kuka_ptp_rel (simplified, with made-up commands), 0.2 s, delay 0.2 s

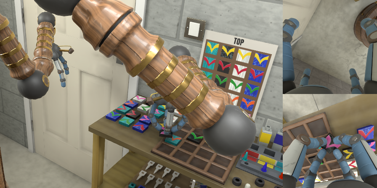R joints 68 56 -102 117 54 -95 18, 544 -261 874, 0 1 -100, 83 56 0, 31, tips 0 -24 178, 27 -1 178, 0 27 178, -27 -1 179. L joints -40 24 79 113 -26 -116 41, 519 434 854, 0 0 -100, 0 -100 0, 195, tips 0 110 179, 110 0 179, 0 -110 179, -110 0 179. Torso joints 422. Base. Camera -280 -710 1461, 73 52 -44, 61 -78 10

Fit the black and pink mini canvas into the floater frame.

R: PTP_REL {A1 2.91, A2 -3.33, A3 1.32, A4 0.44, A5 -2.25, A6 -2.60, A7 11.41}
R: GRIP(16.6)
